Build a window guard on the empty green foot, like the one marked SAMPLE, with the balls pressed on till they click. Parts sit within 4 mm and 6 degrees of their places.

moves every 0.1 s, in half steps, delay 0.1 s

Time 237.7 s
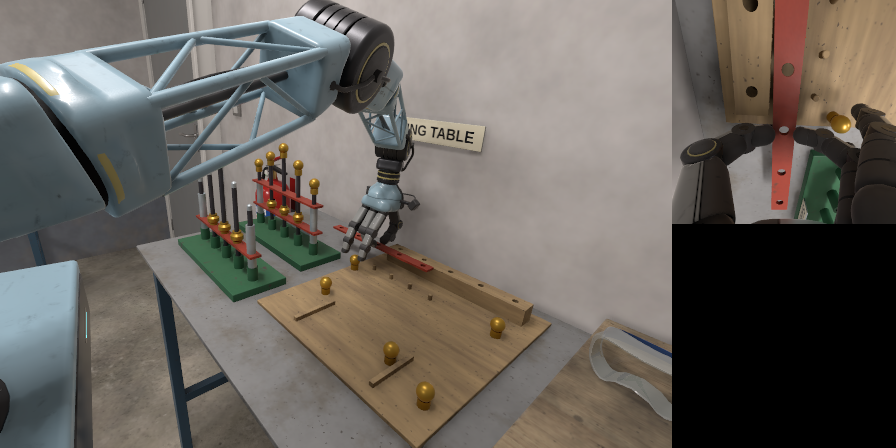C522 R534602479494600494426491433021t500477659i530596676m500522661r470595676e500492382

R500384500
R500382498
R500380498
R498382498e479454492
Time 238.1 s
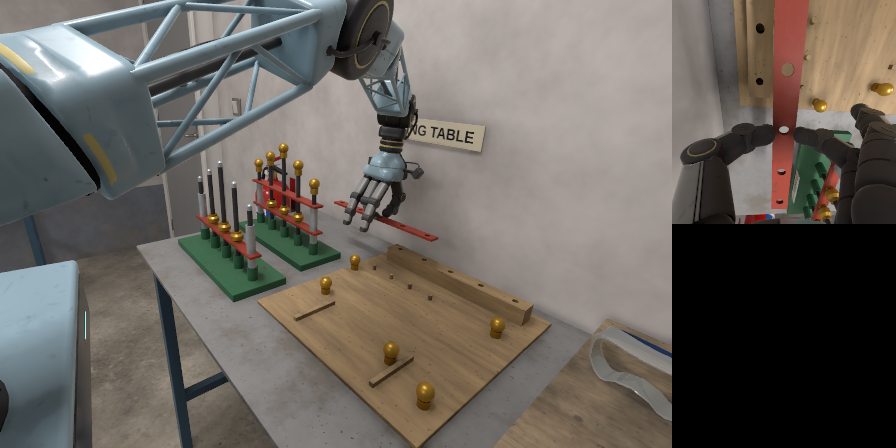C522 R534577479494600495426492433021t500477659i530596676m500522661r470595676e497478378

R490382499
R480384498
R467386495
R457392493
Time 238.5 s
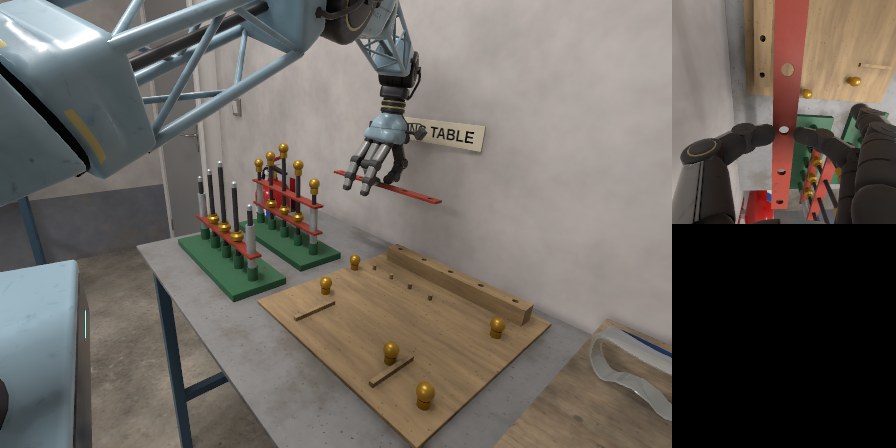C522 R532557479494600495426492433021t500477659i530596676m500522661r470595676e494471376

R439400493
R424412490498502500500
R410428488
R400446485
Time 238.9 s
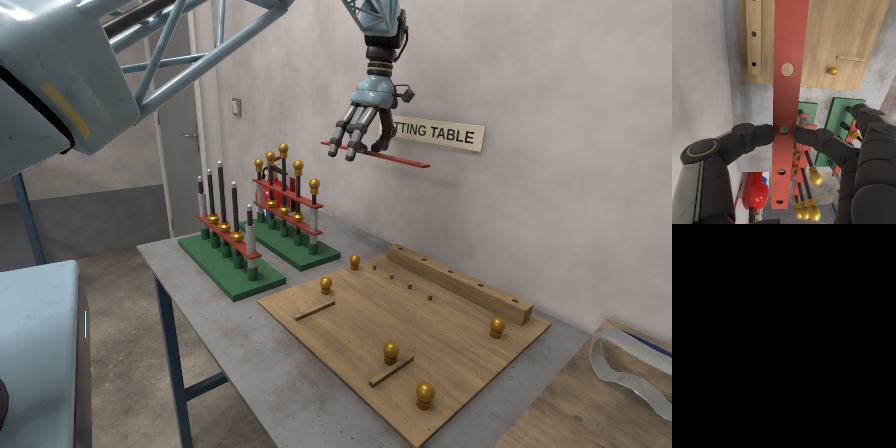C522 R520537477494600494426492433021t500477659i530596676m500522661r470595676e487459372

R392464486500502500500
R388476486
R386490486
R384498484
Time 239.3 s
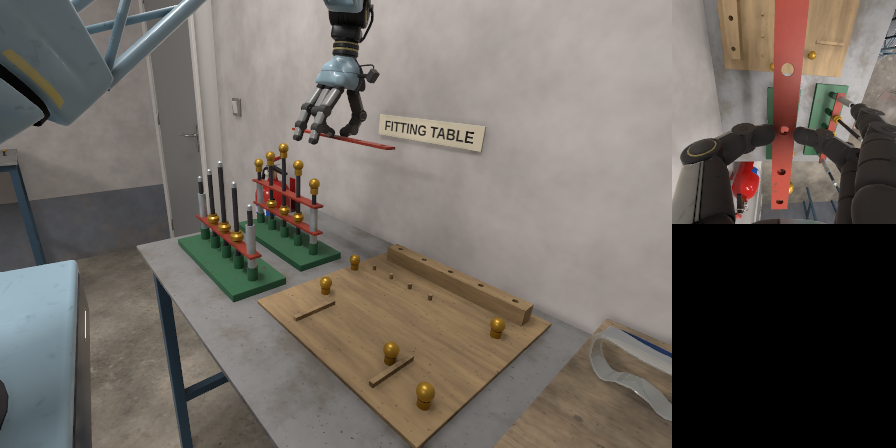C522 R499529475494600495425492435021t500477659i530596676m500522661r470595676e478446366

R386506484
R386508484500502502500
R386512484
R386512486
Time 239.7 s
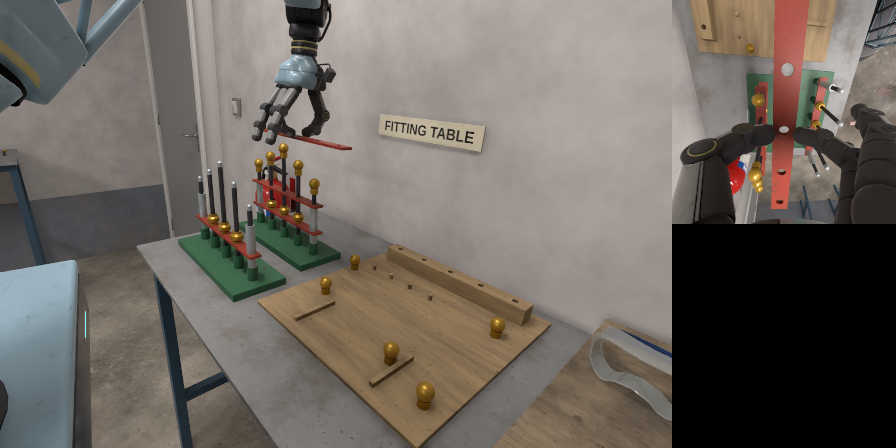C522 R476531472494600495424492435021t500477659i530596676m500522661r470595676e470438363

R388512484498502500500
R388512486
R388516486
R388518486e454486499
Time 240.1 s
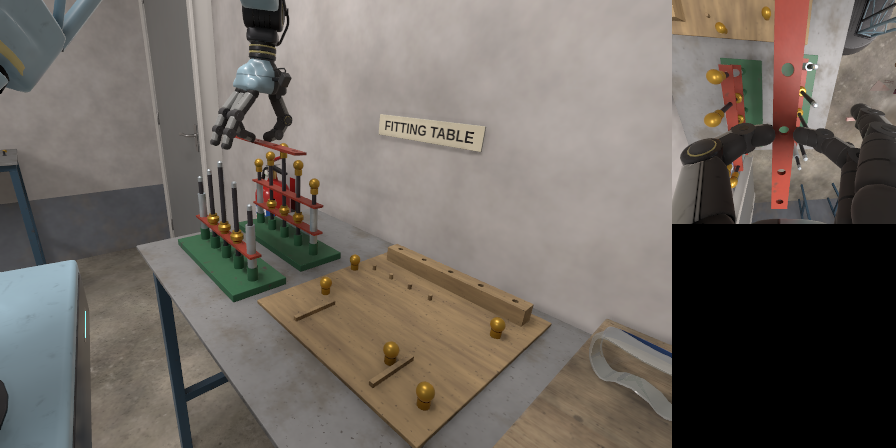C522 R453534469494600494423492436021t500477659i530596676m500522661r470595676e461434362

R392520484500502502500
R402522484
R426524490
R453522493
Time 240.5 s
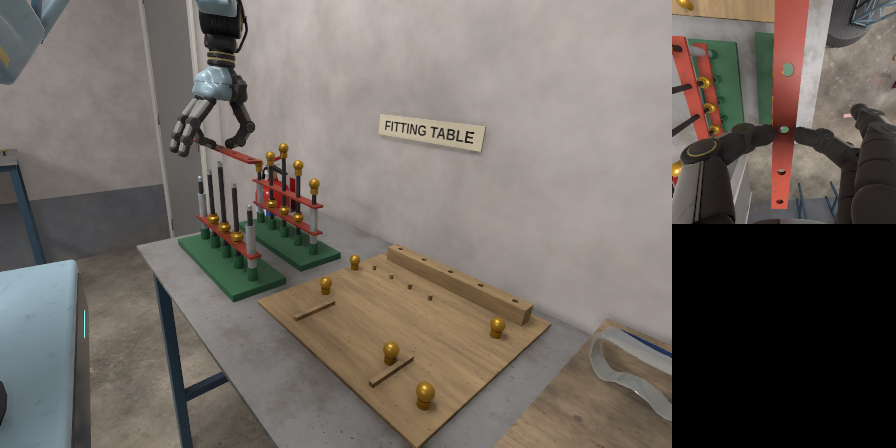C522 R431539466494600494423491437021t500477659i530596676m500522661r470595676e452432362

R477512496
hold
hold
hold
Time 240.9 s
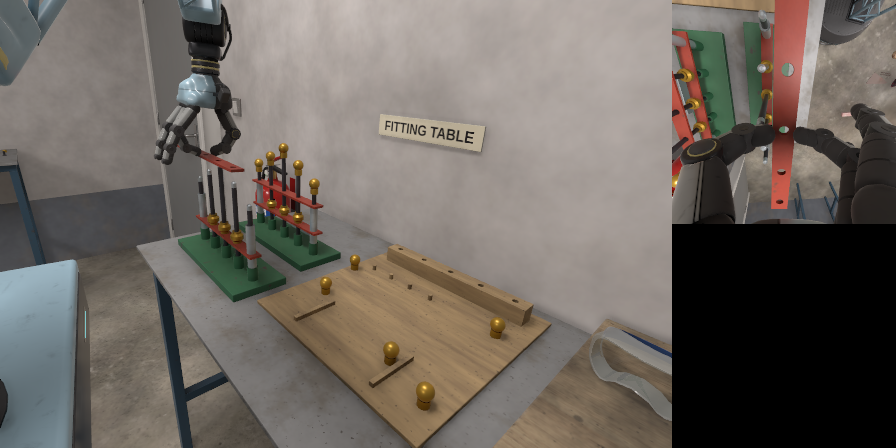C522 R425543465493600494423491437021t500477659i530596676m500522661r470595676e450432363

hold
R511500509502500498500
R522502518504500496500
R527504523504500496500
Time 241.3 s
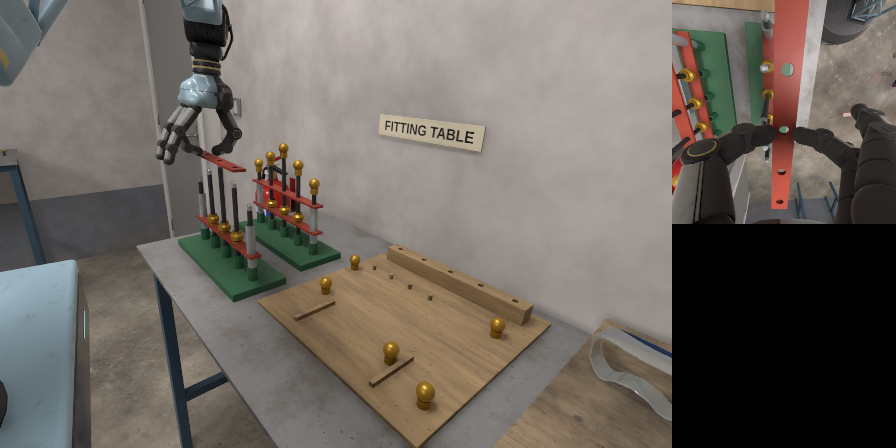C522 R426543467494600495423492437021t500477659i530596676m500522661r470595676e450432364

R526504521504500496500
R520506516502500496500
R511512509
R504516504
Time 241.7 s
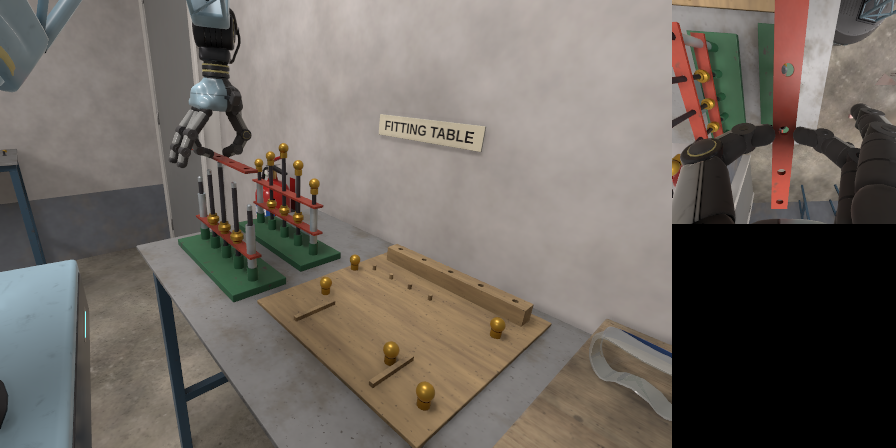C522 R431545471497600496423495437021t500477659i530596676m500522661r470595676e451435366

R502514500
R500506498
R500500498
hold
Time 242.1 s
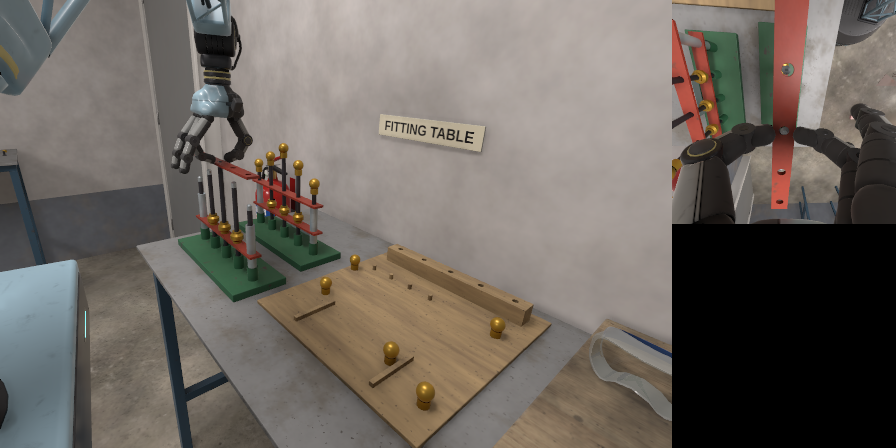C522 R431548471497600496423495437021t500477659i530596676m500522661r470595676e451436367

hold
R500496500
hold
hold
hold
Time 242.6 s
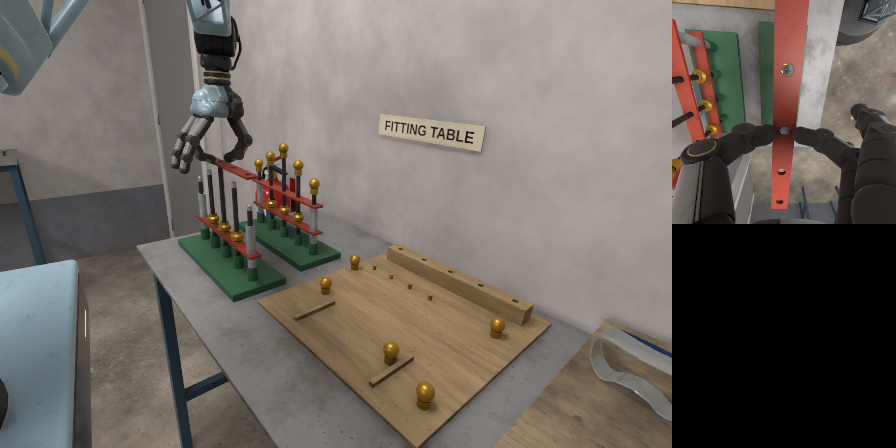C522 R431548471497600496423495437021t500477659i530596676m500522661r470595676e451436368

hold
R500512498
R500528498
R500536498
R500528500
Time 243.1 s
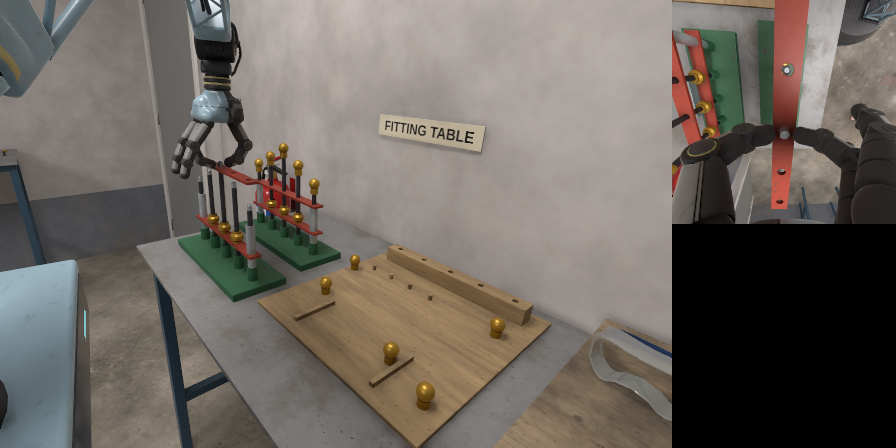C522 R431552471497600496423495437021t500477659i530596676m500522661r470595676e452437368

R500520500
R500518500
R500526500
R500532498
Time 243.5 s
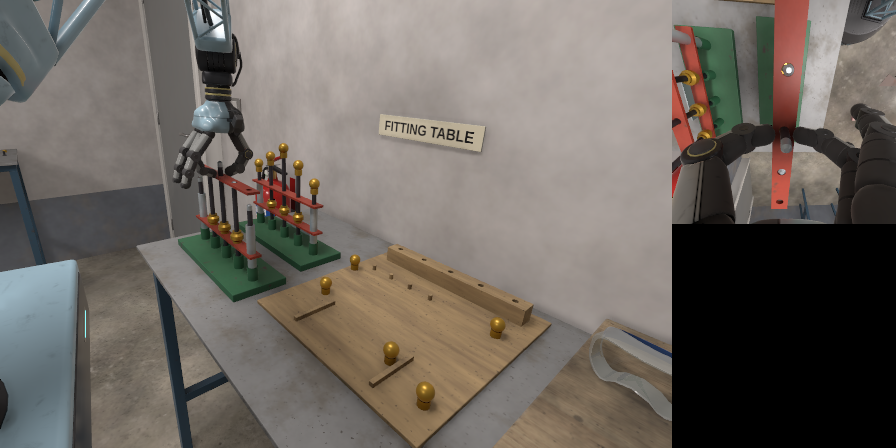C522 R431558471497600496423495437021t500477659i530596676m500522661r470595676e452439371

R502532498
R502526498
R502520500500500502500
R500518500498500502500
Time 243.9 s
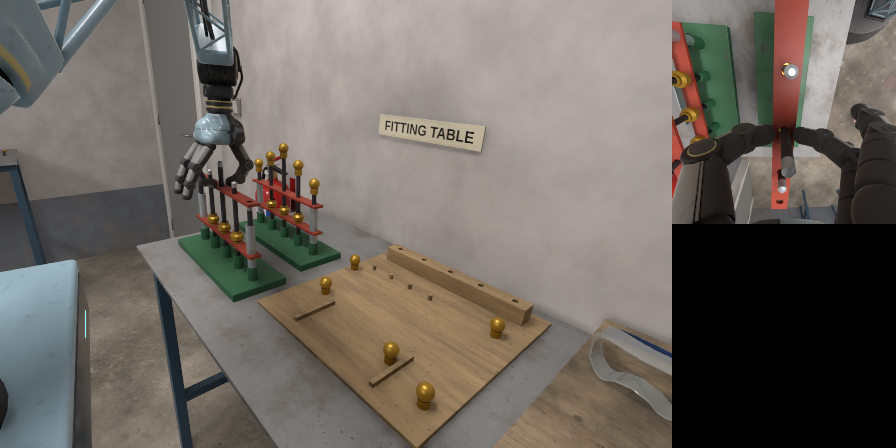C522 R431564471497600496423495437021t500477659i530596676m500522661r470595676e453441373

R502522500495500507500
R502530500491500511500
R504536500493500511500
R502534502497500506500e506524517
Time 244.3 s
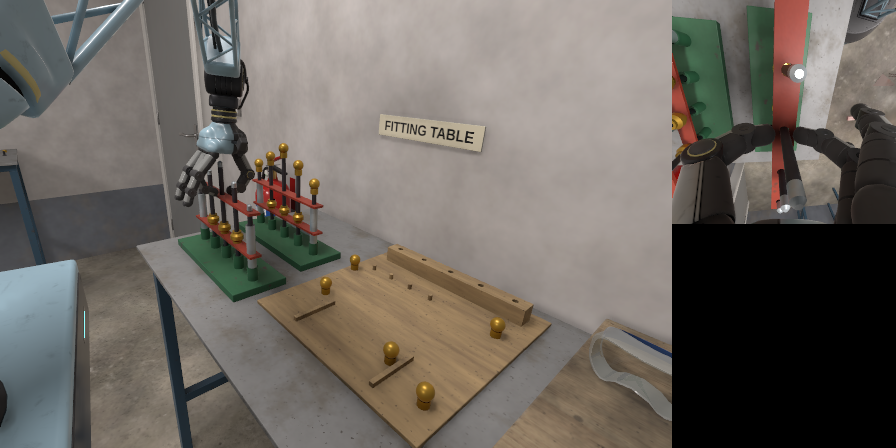C522 R431570471492599492423488437021t500477659i530596676m500522661r470595676e455446376

R500526500498500502500
R500518500
R502510498
hold
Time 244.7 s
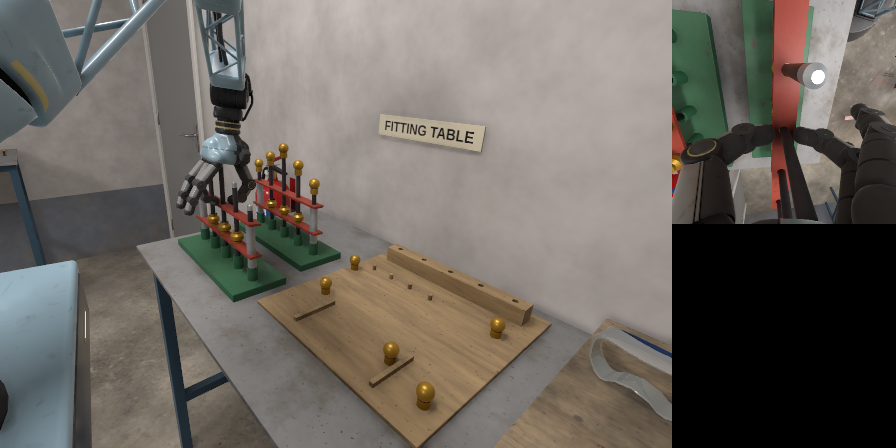C522 R431575471490599491423486437021t500477659i530596676m500522661r470595676e456450379

hold
hold
R500500500t500513492m500482490
Rt500505498m500493498
Rt500499500m500500501
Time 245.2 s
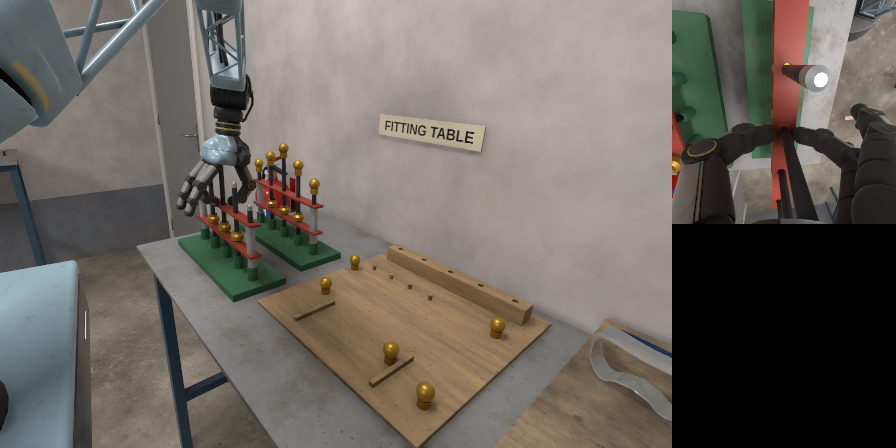C522 R431576471490599491423486437021t500477659i530596676m500522661r470595676e456450379

Rm500501499
Rt500498501m500501499
Rt500498500
Rt500496500i500508496m500503500r500508496
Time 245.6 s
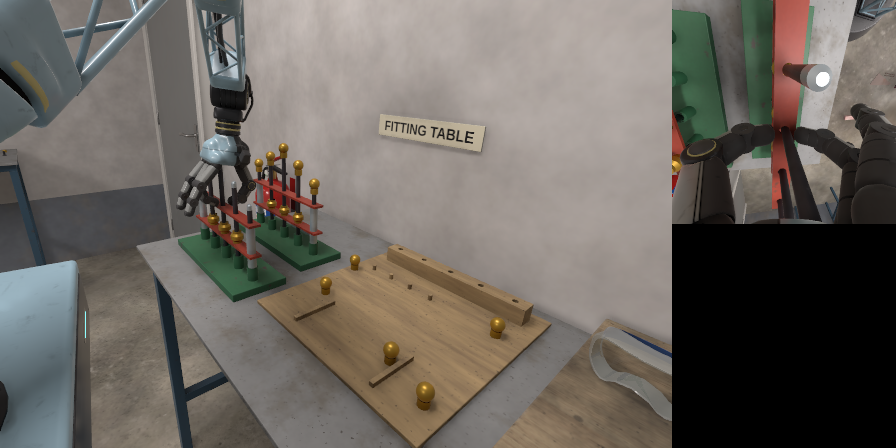C522 R431576471490599491423486437023t500476659i530596676m500523661r470595676e456450379

Rt500493499i500516491m500506499r500517491
Rt500491499i500517490m500508499r500517490
Rt500494499i500516490r500516489
Ri500512491m500503500r500514490
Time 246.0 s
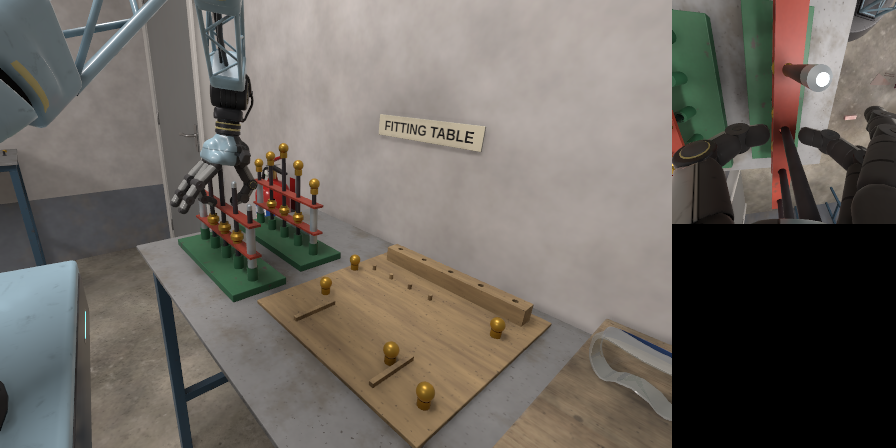C522 R431576471490599491423486437037t500469658i530611667m500529660r470611667e456450379

Ri500510492r500510492
Rr500506495
hold
hold
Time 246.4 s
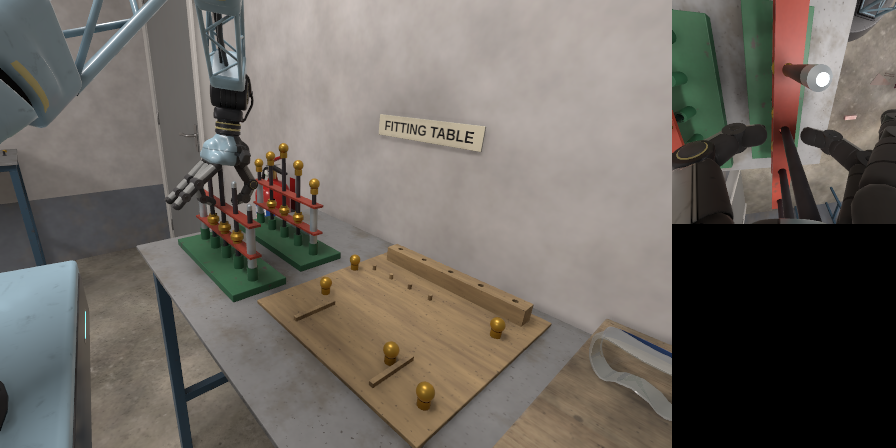C522 R431576471490599491423486437041t500467658i530624658m500531660r470621660e456450379

Ri500501499r500505496
hold
Rr500502498
hold
hold
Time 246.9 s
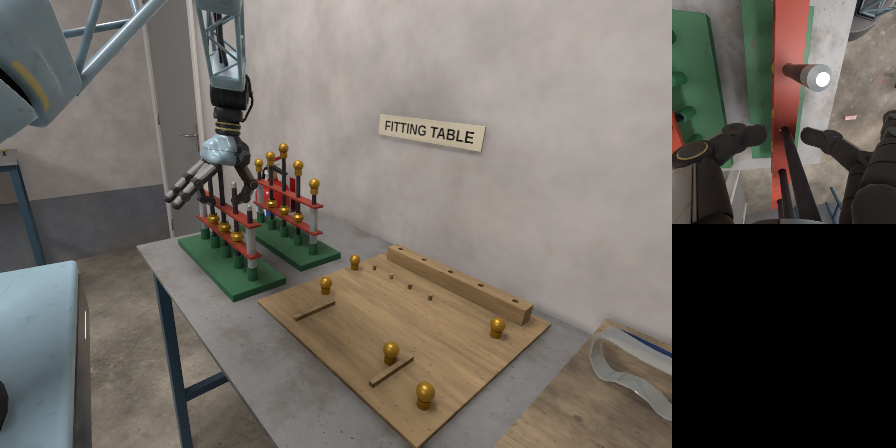C522 R431576471490599491423486437041t500467658i530624657m500531660r470625657e456450379

R502480498
R504456498
R508426495
R513410493
R525402487500498500500
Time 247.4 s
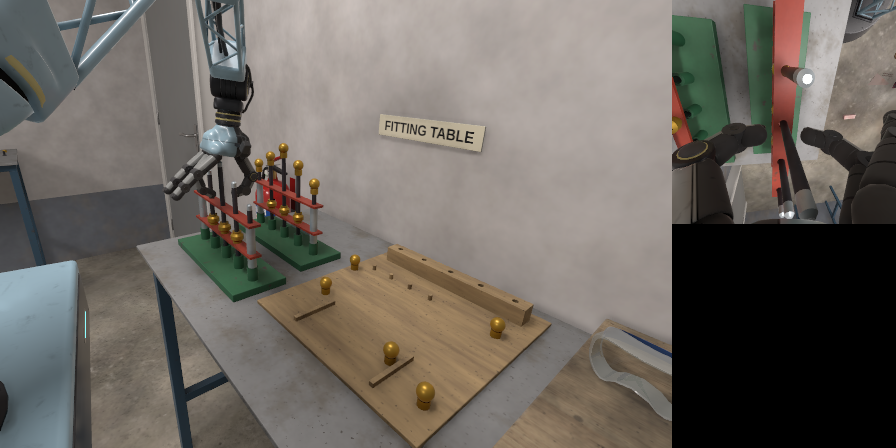C522 R432565471490599491423487437041t500467658i530624657m500531660r470624657e457444374

R538404480500496498500
R559418469500494498500
R574438462502494498500
R590466458502494498500
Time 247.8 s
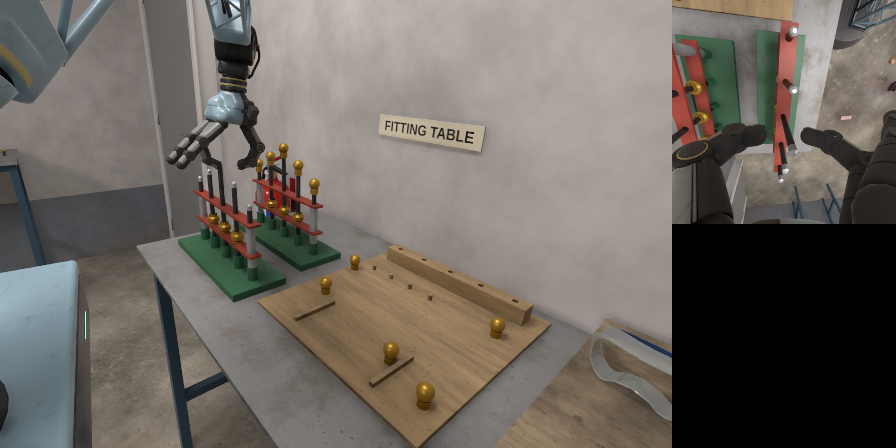C522 R439549467491599491425488435041t500467658i530624657m500531660r470624657e459437367

R596488457502492498500
R598506459500492498500
R603512465500492498500e533490472
R606516475502492498500
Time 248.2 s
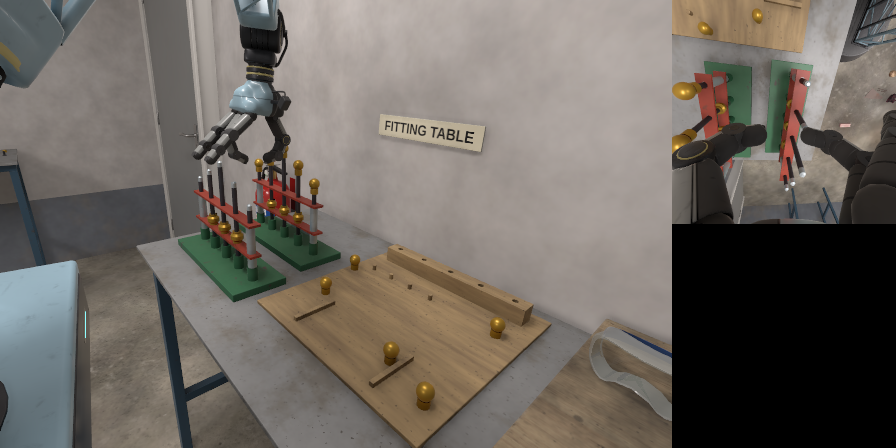C522 R460546458493599492428490431041t500467658i530624657m500531660r470624657e468431356

R605516485502492498500
R600516495502492498500
R593516502502494498500
R573514504502494498500
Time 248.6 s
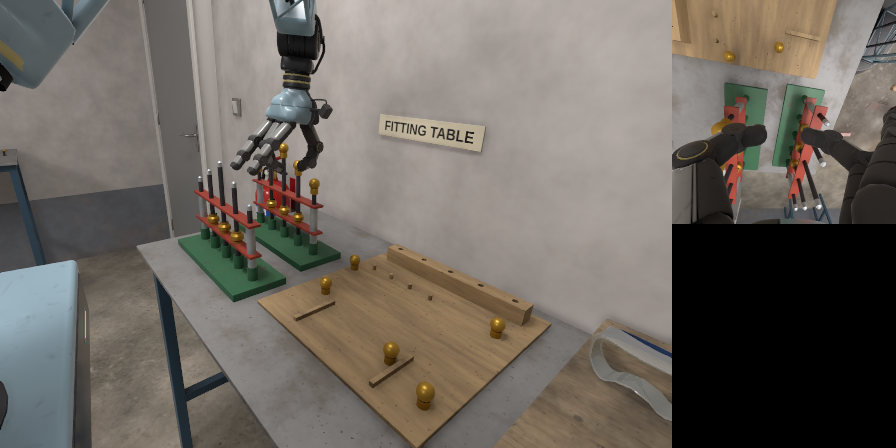C522 R481549455494600493433491427041t500467658i530624657m500531660r470624657e476434354

R551508505
R525502503
R508500501
hold
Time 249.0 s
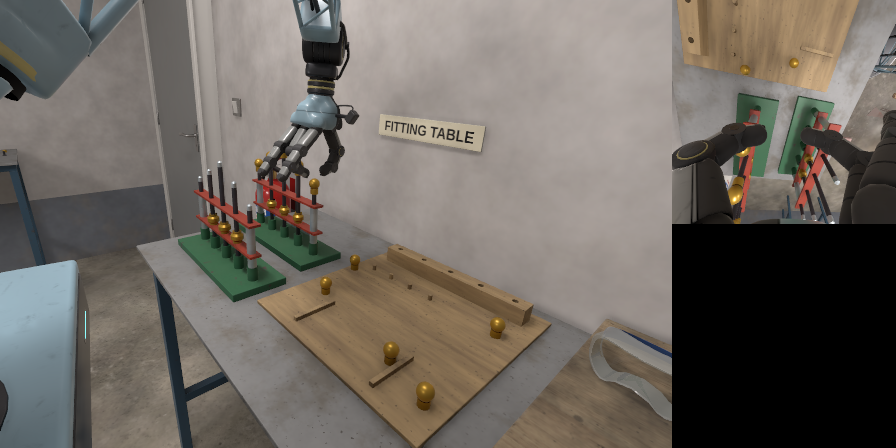C522 R490550456495600494434492425041t500467658i530624657m500531660r470624657e479436355

hold
Rt500498503m500503502
Rt500486512m500515512
Rt500467520m500536519
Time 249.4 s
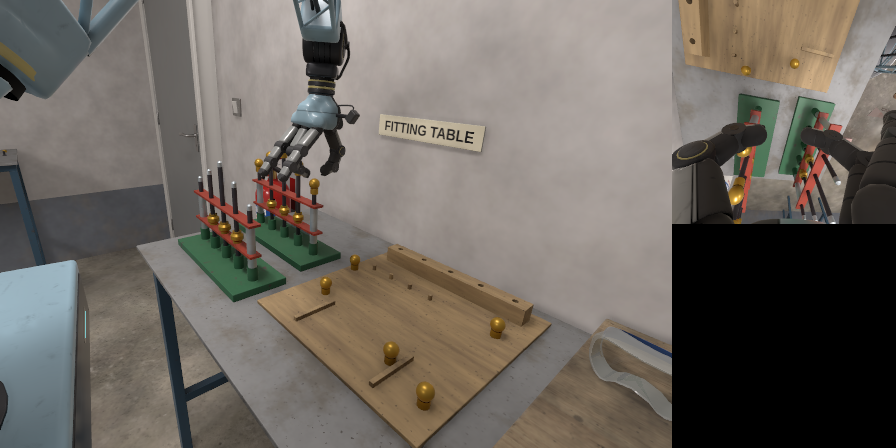C522 R490550456495600494434492425042t500466658i530624657m500531661r470624657e479435355

Rt500450515m500544515
Rt500456506m500537505
Rm500524499
Rt500488497
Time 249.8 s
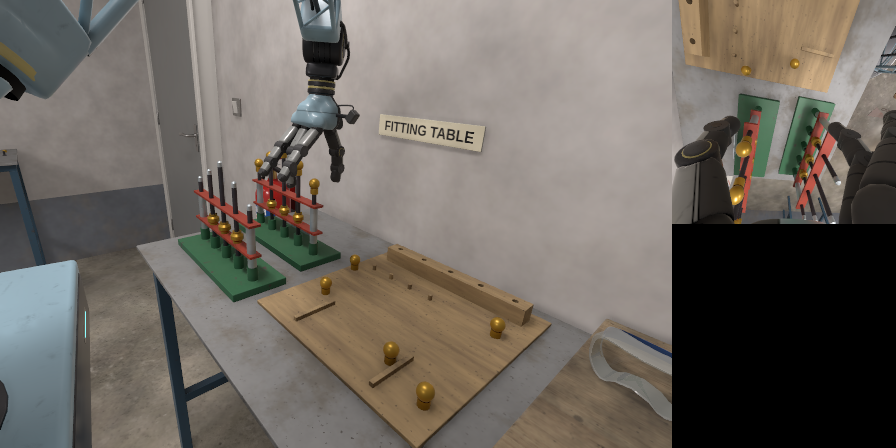C522 R490550456495600494434492425135t500420679i530624657m500578680r470624657e479435355

hold
hold
R515510504500498500500t500502500m500496500
R531526509t500506500m500493500
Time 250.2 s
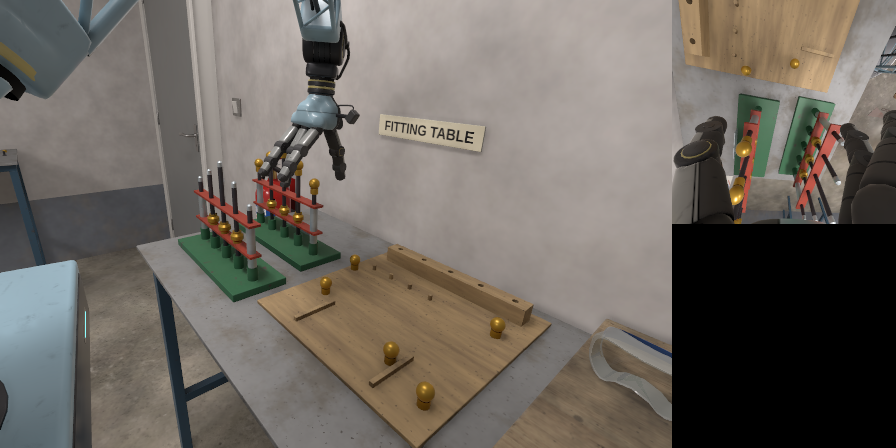C522 R490550456495600494434492425152t500409676i530624657m500590678r470624657e479436355

R552554515502496500500t500509500m500491500
R560576518502496498500t500510500m500490500
R564590517502494498500t500510499m500490499
R562596519t500508499m500490499
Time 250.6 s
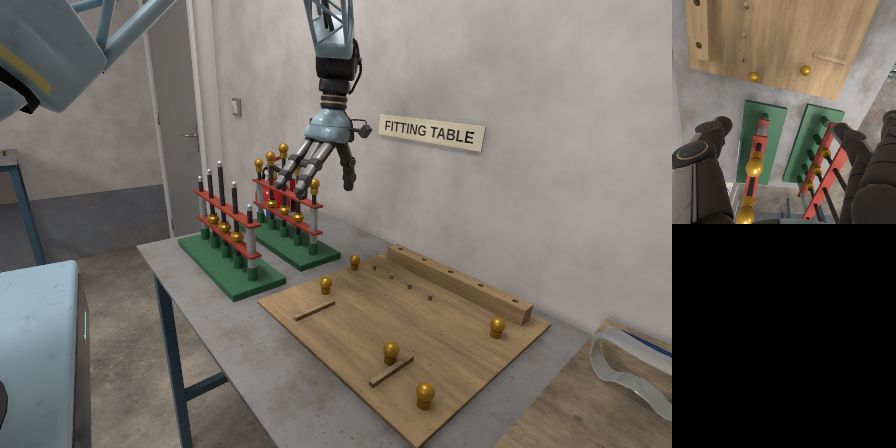C522 R500562459496600494436493423135t500419676i530624657m500577679r470624657e486445361

R560600518504496500500t500506500m500490500e534562535
R556600516504496500500t500506500m500490500e532562535
R548600515504496498500t500507500m500489500e529562531
R539596512t500508500m500489500
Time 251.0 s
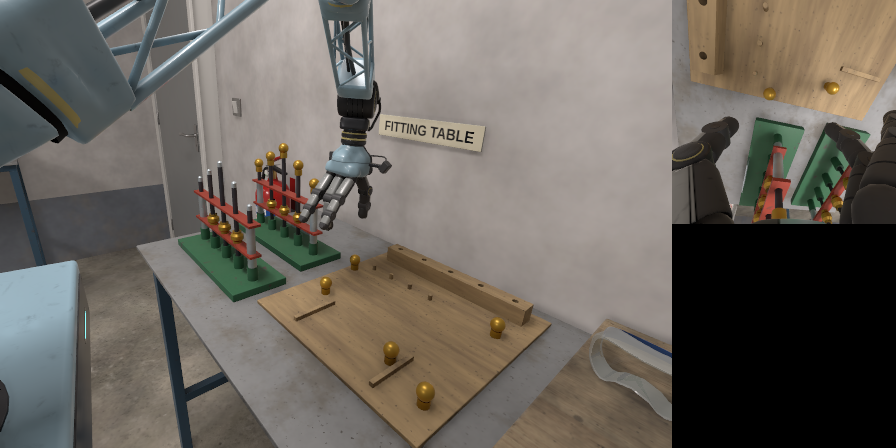C522 R512582463496600495439494421114t500427676i530624657m500564678r470624657e493459368

R527578507502498498500t500508500m500489500
R512554503t500508500m500489500
R504528502t500509500m500489500
Rt500509500m500489500
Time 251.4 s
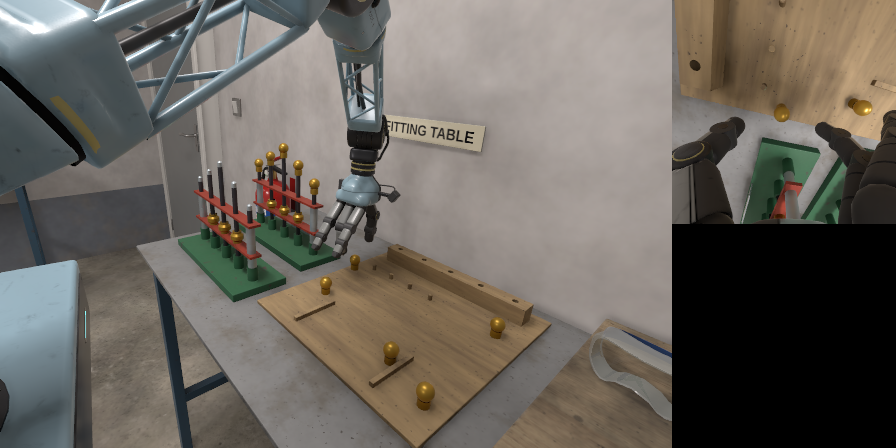C522 R517596464497600496440494421094t500435676i530624657m500552678r470624657e496466371

Rt500509500m500489500
Rt500509500m500488500
Rt500509500m500489500
Rt500510500m500495500
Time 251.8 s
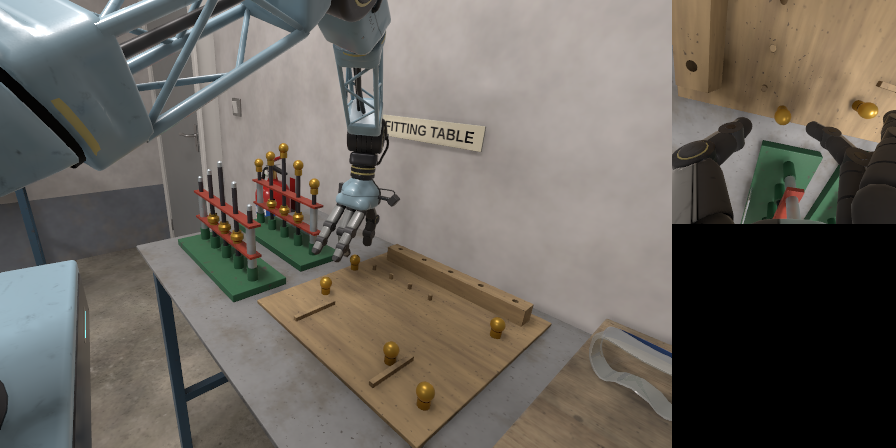C522 R517597464497600496440495421067t500446676i530624657m500537678r470624657e496467372

Rt500510500m500496500
Rt500511500
Rt500512500
Rt500503499m500495499
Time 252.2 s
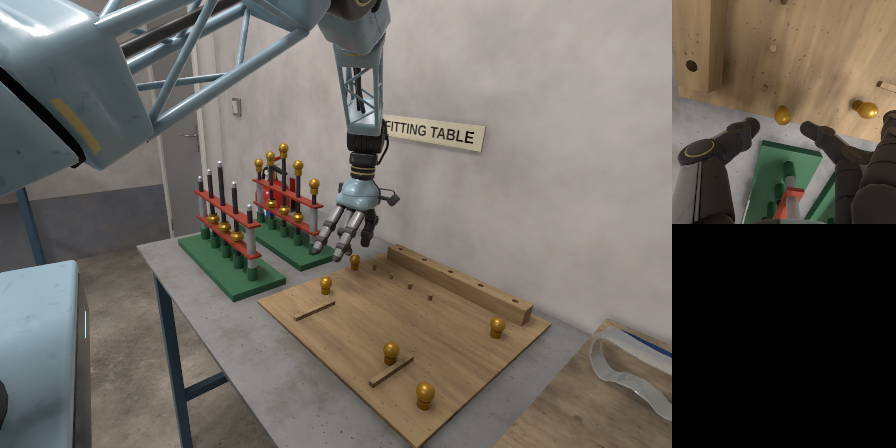C522 R517597464497600496439495421053t500456676i530624657m500532678r470624657e496467372

Rt500510497i500495504m500484495r500495504
Rt500503500i500501500m500501500r500500499
Rt500503500i500501499m500501501r500501499
Rt500501501m500509502
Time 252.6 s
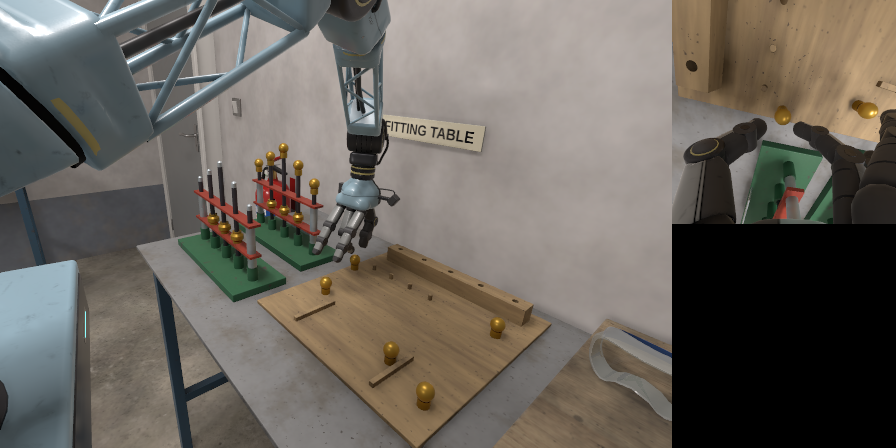C522 R517597464497600496440495421034t500465675i530622659m500523676r470622659e496466372

hold
hold
hold
R500516500
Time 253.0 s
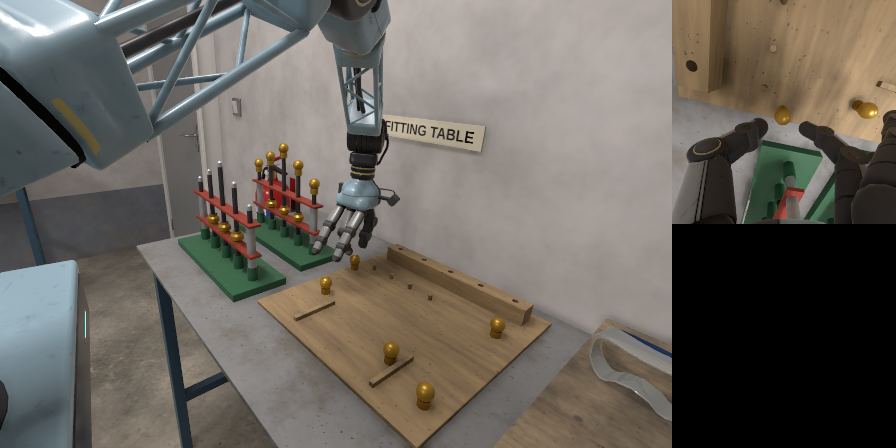C522 R517597464497600496440495421042t500466676i530624657m500531678r470624657e496467372

R500532500
R500542500
R500534500
R500522498
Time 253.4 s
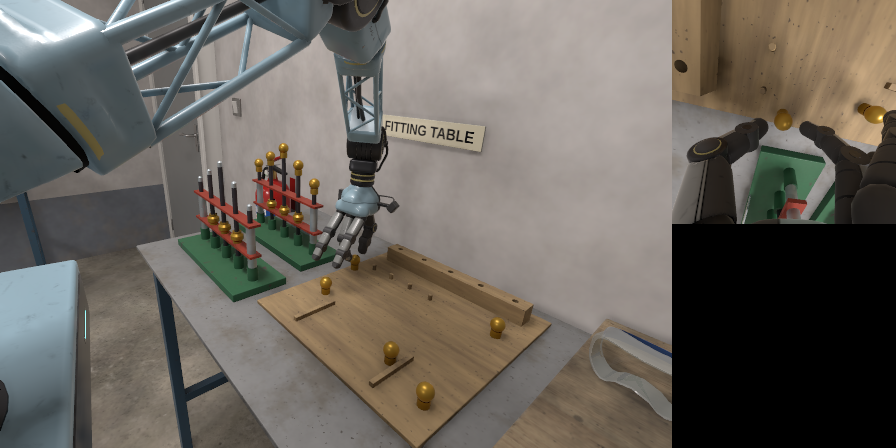C522 R517603464497600496440495421042t500466676i530624657m500532678r470624657e497470374

hold
hold
hold
hold
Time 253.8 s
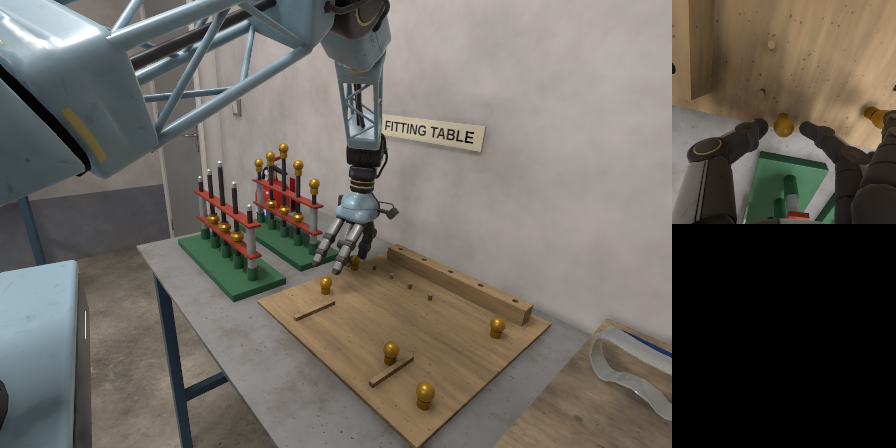C522 R517605464497600496440495421042t500466676i530624657m500532678r470624657e497471374

hold
Rt500503500m500497500
Rt500505500m500496500
hold
Rt500505500m500496500
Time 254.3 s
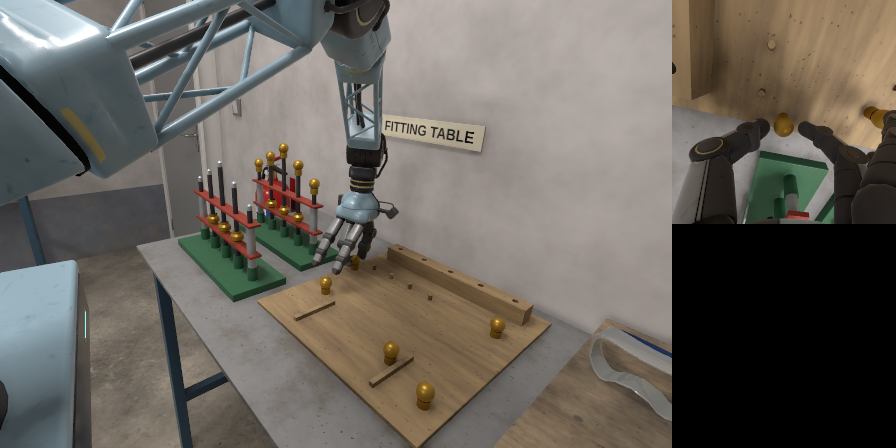C522 R517605464497600496440495421036t500469676i530624657m500529678r470624657e497471374

Rt500505500m500496500
Rt500505500m500496500
Rt500505500m500496500
Rt500505500m500496500
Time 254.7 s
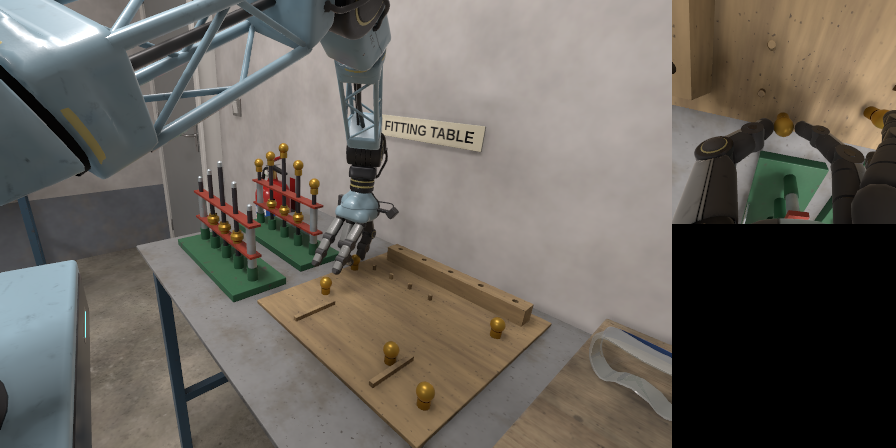C522 R517605464497600496440495421026t500475676i530624657m500524678r470624657e497471374

Rt500499500m500496500
Rt500505498i500499501m500492498
Rt500518493i500496504m500473489r500494505
Rt500531486i500493506m500458477r500493506
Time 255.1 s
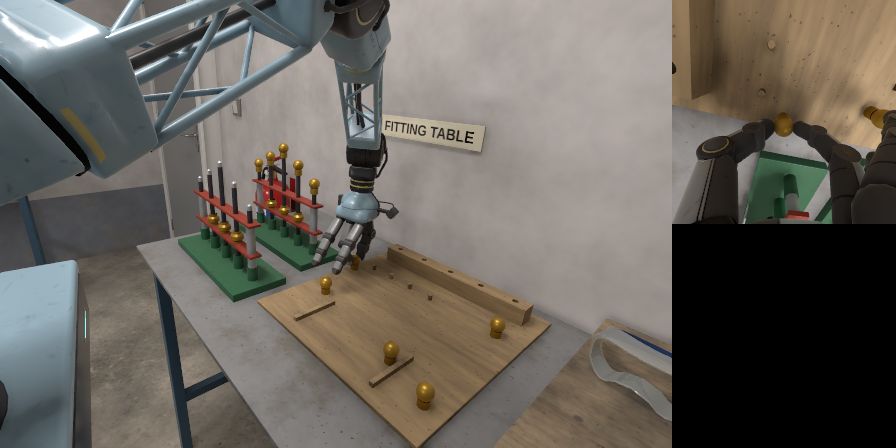C522 R517605464497600496440495421021t500477676i530623658m500521677r470623658e497471374

Rt500534483i500492506m500455472r500492506
Rt500534483i500492506m500454472r500492506
Ri500492506m500453472r500492506
Ri500492505r500492505
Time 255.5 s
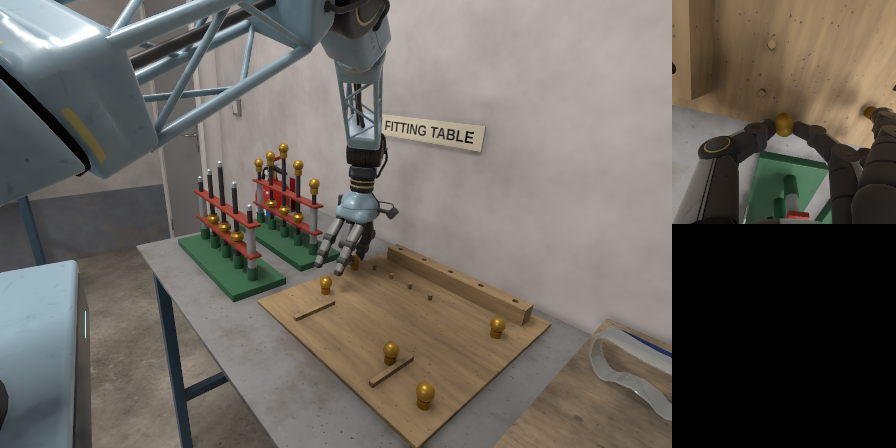C522 R517605464497600496440495421019t500478675i530615665m500520677r470614665e497471374

Ri500492505r500492505
R500496500i500492505r500492505
R500476500i500492505r500492505
R500452500i500492505r500492504
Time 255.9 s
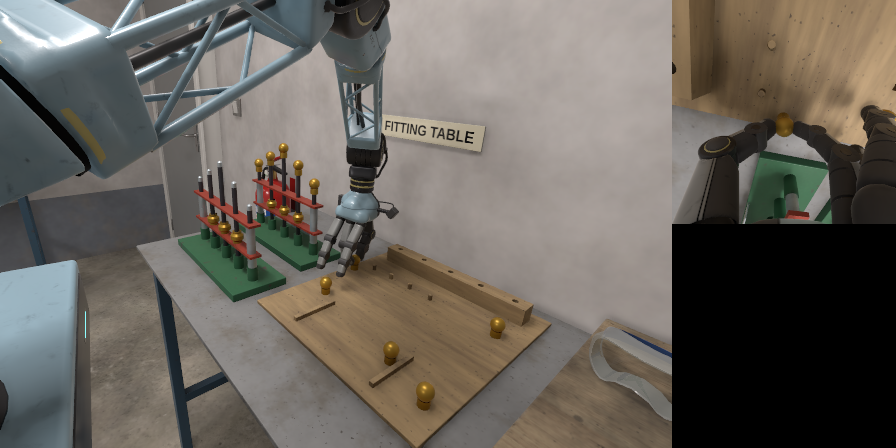C522 R517605464497600496440495421018t500478675i530605671m500520677r470604671e497471374

R500420500i500493503r500493503
R500400498r500494502
R500386500
R498382498i500498501r500498501
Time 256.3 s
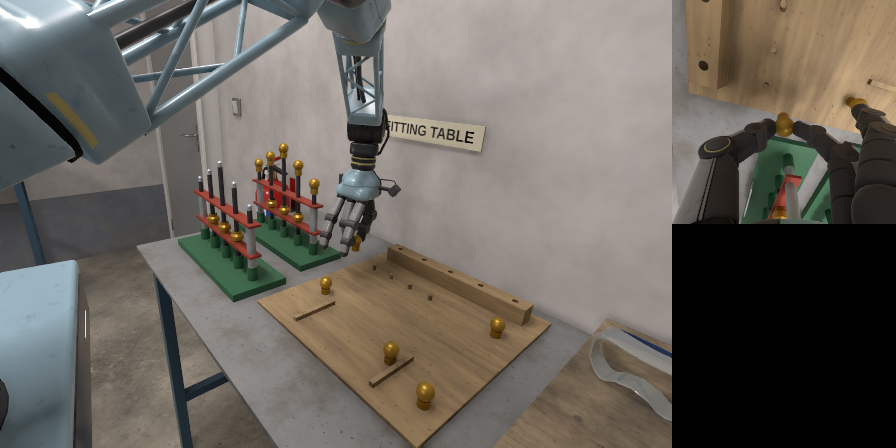C522 R517588464497600496439495421018t500478675i530596675m500520677r470595675e496463370

R494382501
R488384499e473450477
R480386500
R470388501
